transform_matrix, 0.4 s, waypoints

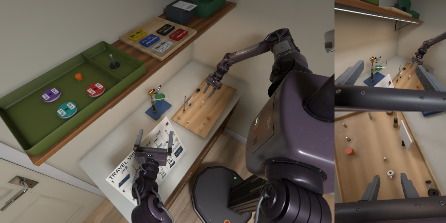R 373 -475 91, 25 48 -84, 88 -47 0, 43. L 480 110 421, 28 -96 -8, -96 -28 3, 110. Base. Camera 297 355 988, 26 -52 -81, -92 -39 -5
right matrix: 0.398 0.882 0.254 0.373 0.739 -0.472 0.481 -0.475 0.544 -0.003 -0.839 0.091; gripper: 0.043
left matrix: 0.048 -0.959 0.280 0.480 -0.068 -0.283 -0.957 0.110 0.997 0.027 -0.079 0.421; gripper: 0.110
base: 0.000 0.000 0.000

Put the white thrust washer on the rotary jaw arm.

right matrix: 0.408 0.866 0.289 0.387 0.708 -0.500 0.500 -0.448 0.577 0.001 -0.817 0.024
